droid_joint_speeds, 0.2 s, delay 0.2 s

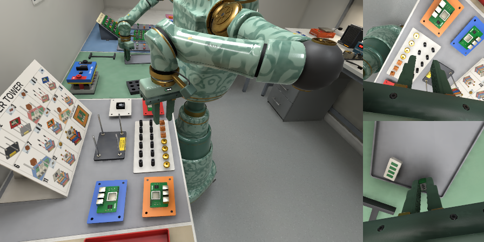R joints 34 85 -71 93 -114 60 144, 297 -542 887, -1 0 -100, -50 87 0, 12. L joints 40 95 -36 133 127 -106 -6, 292 391 1125, 0 -1 -100, 98 19 0, 28. Torso joints 440. Base. Camera 407 806 1488, -29 -70 -65, -95 31 9

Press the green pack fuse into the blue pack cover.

[0.20, -0.16, 0.12, 0.17, -0.33, 0.45, -0.65, 1.00, 0.00, -0.02, 0.01, 0.00, 0.01, -0.02, 0.02, 0.75, 0.000, 0.000, 0.000, 0.00]
